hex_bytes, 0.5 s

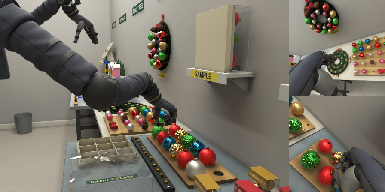R 82 307 980, 0 100 0, 90 0 44, 0, tips 18 36 106, 19 55 108, 6 43 74, -10 40 66, -21 39 59. L -292 -51 1285, 0 100 0, -73 0 -69, 96, tips 15 12 123, 21 -106 124, 4 -106 125, -13 -107 122, -28 -104 102. Base. Camera 377, 0 18 98, 100 0 0

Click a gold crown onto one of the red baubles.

80180385B800800800FFF80084080280B7D87F6800800800800800800800800800800800800800800800000800800800800800800800800800800800800800800800800800800
